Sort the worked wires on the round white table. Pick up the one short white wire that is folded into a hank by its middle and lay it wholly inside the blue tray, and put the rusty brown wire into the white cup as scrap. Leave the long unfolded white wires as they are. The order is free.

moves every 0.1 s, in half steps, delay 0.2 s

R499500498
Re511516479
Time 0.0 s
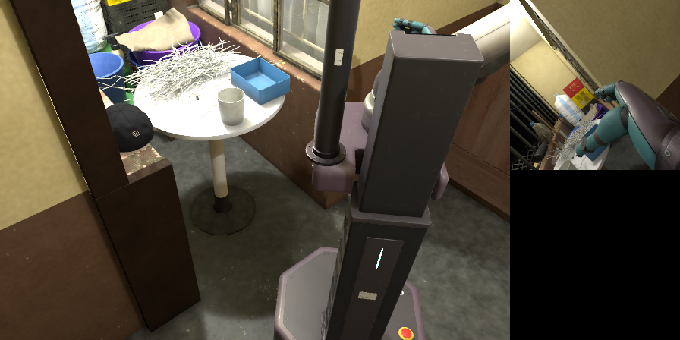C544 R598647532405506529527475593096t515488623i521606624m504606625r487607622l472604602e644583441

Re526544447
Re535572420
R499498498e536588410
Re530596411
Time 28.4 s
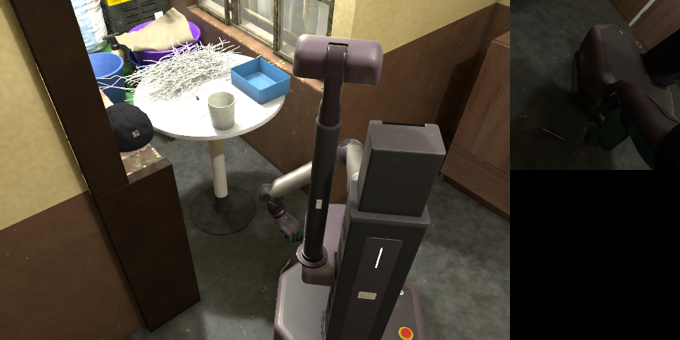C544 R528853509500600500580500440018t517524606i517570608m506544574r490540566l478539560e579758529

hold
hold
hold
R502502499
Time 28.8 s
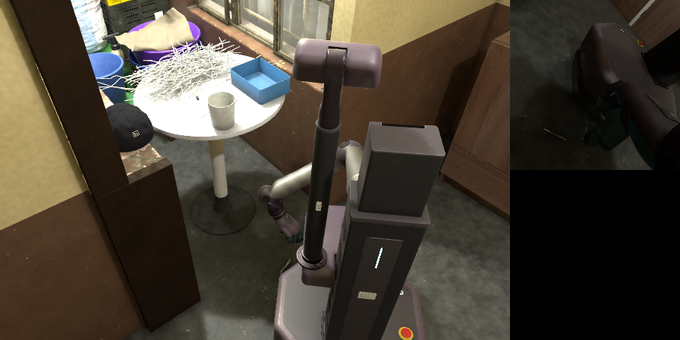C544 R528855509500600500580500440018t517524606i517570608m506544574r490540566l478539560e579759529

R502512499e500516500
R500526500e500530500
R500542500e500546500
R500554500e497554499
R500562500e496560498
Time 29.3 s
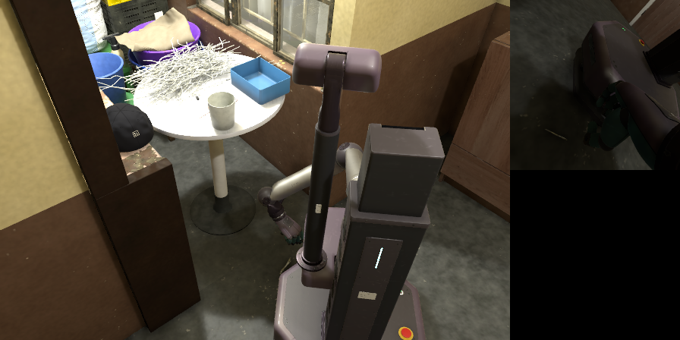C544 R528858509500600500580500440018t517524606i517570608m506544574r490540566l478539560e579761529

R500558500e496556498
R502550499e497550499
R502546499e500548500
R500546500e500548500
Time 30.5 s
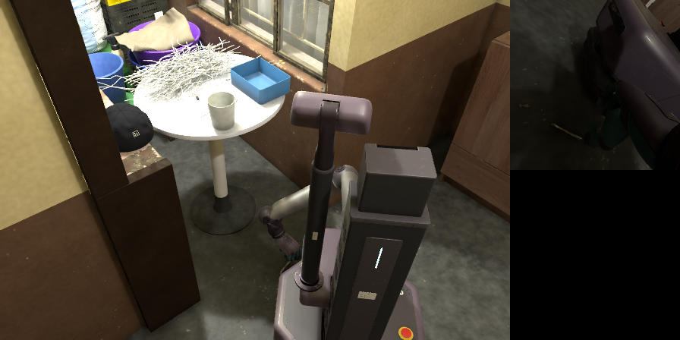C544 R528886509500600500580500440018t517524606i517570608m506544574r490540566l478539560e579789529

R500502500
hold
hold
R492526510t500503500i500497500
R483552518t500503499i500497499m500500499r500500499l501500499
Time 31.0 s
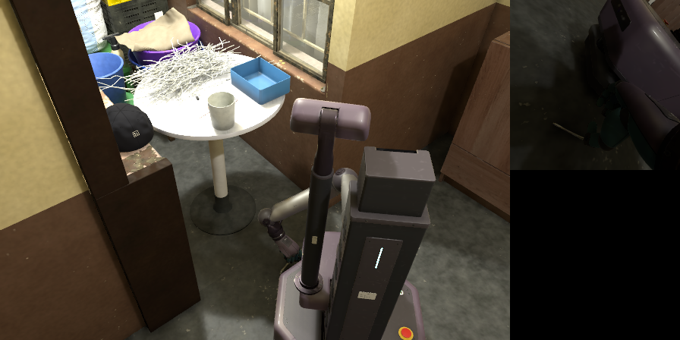C544 R528888509500600500580500440018t517524606i517570608m506544574r490540566l478539560e579793529

R477578523t500502500i500497500m500499500r499500500l501500500
R477588521t500501499i500498499m500500499r500500499l500500499
R484586517500498500500t500500501i500499500m500500501r500500501l500500501
R492578507t500501500i500498500m500500499r500500499l500500499e462538483
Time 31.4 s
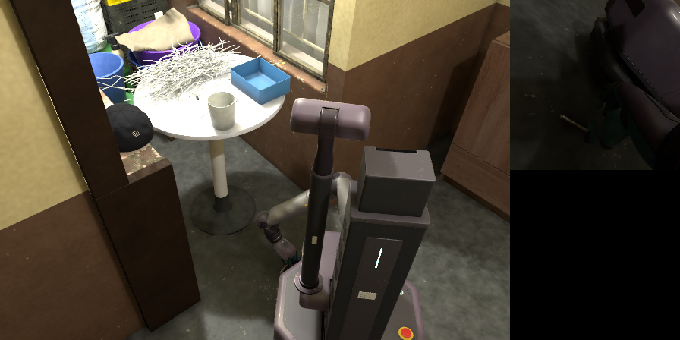C544 R525898512500600500580500440014t517526606i517567608m506543574r490540566l479539559e575797528

R498562504t500499500i500500501m500500501r500500501l500500501e468520489
R500546500t501500500e473512493
R498526501t500499500i500501500
hold
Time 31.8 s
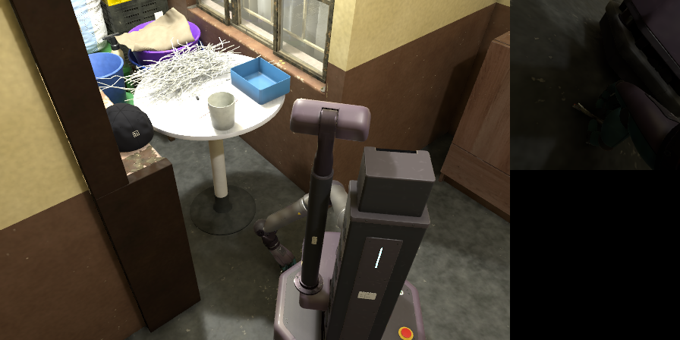C544 R524911514501600500580500440013t517527606i517566608m506543574r490540566l478539560e567804525

R500502500
hold
hold
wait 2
R498500501
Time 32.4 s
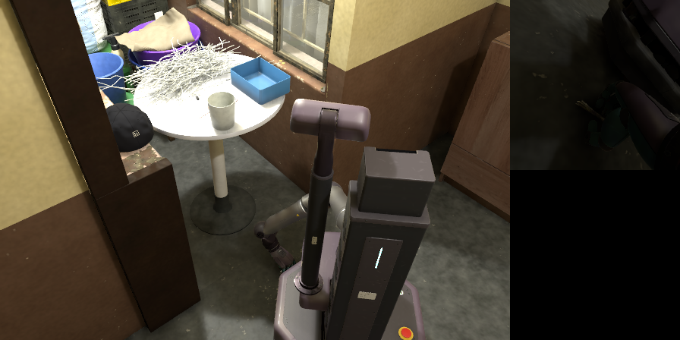C544 R524914514500600500580500440014t517526606i517567608m506544575r490540566l478539560e565805524

hold
hold
R500498500
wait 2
Rt500505500i500495500
hold
Ri500495500
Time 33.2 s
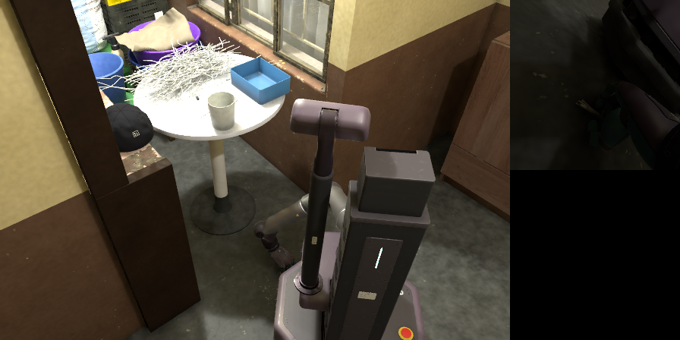C544 R524914514500600500580500440014t517526606i517567608m506544575r490540566l478539560e565805524

Ri501495500
Rt500501500i500495500
Rt500502500i500495500
Rt500503500i500495500
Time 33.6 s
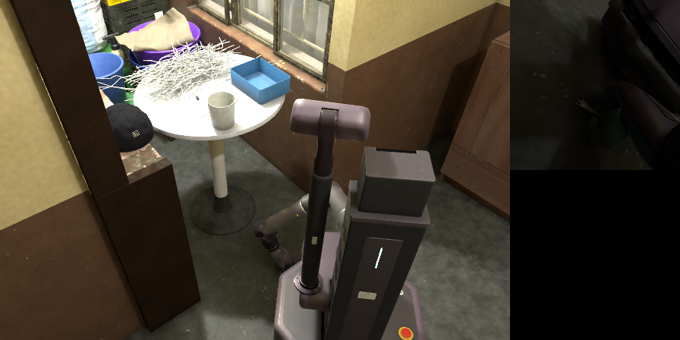C544 R524914514500600500580500440005t517531606i518561608m506544575r490540566l478539560e565805524

Rt501504500i501495500
Ri501495500
Rt500503500i501495499
Rt500503500i501495499
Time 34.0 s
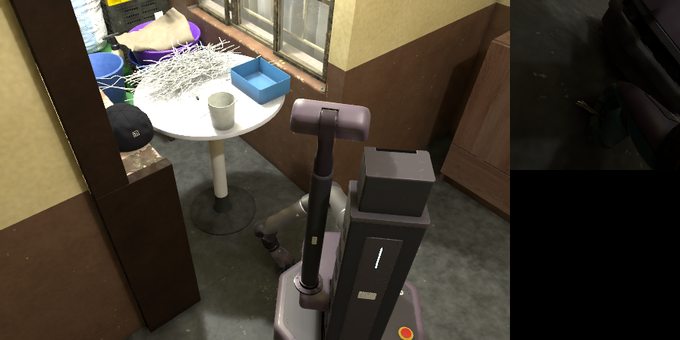C544 R524914514500600500580500440000t518535606i519555608m506544575r490540566l478539560e565805524

Rt500503500i501495499
Rt500504500
Rt500505499
Rt500502499i500497498l501500499
Rt500504497i500495496m500500497r500500498l501501498
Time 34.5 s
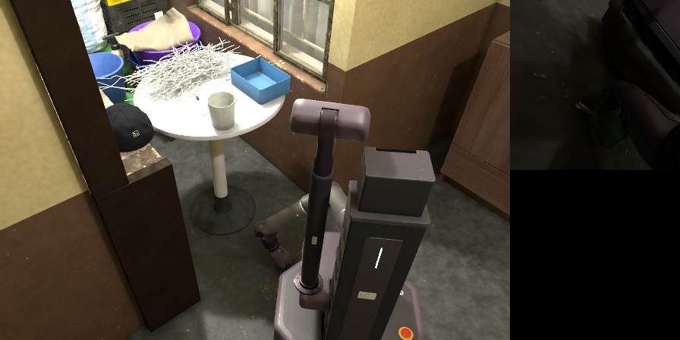C544 R524914514500600500580500440000t518537608i520551609m506544575r490540566l478539560e565805524

Rr500500497l501500497
Rm500500497r500500497
Rm500500497r500500497l500500497
Rm500500497r500500497
Rm500500497r500500497l500501498
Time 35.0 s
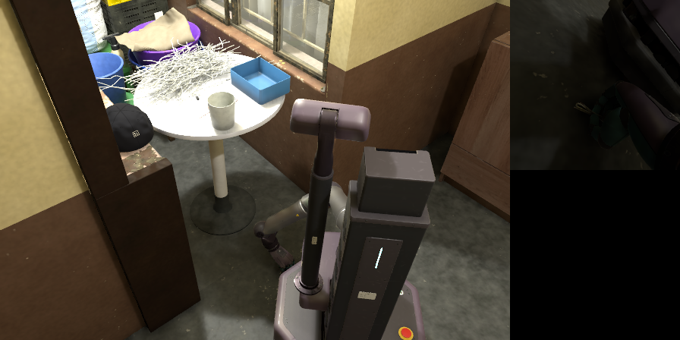C544 R524914514500600500580500440000t518537607i519550608m506544572r490540564l479539557e565805524

Rm500500497r500501498l500501498
R500492500
R500480500r500501499
R500470500m500500499r499501499
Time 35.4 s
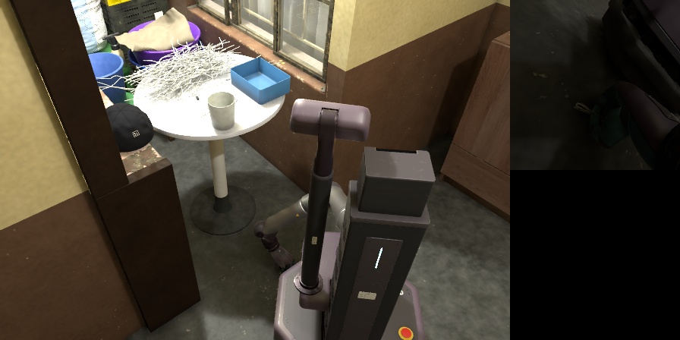C544 R524914514500600500580500440000t518537607i519550608m507544568r490540560l479540555e565805524

R502464499
R503452498
R508434493
R510412489
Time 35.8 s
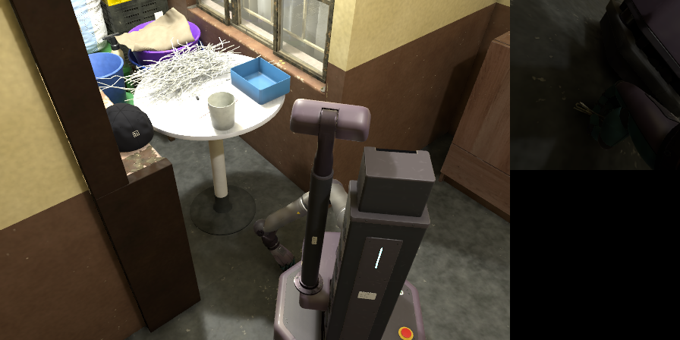C544 R524910514500600500580500441000t518537607i519550608m507544566r490541559l479540554e566802526

R514396484
R515388486
R517390485
R513404487
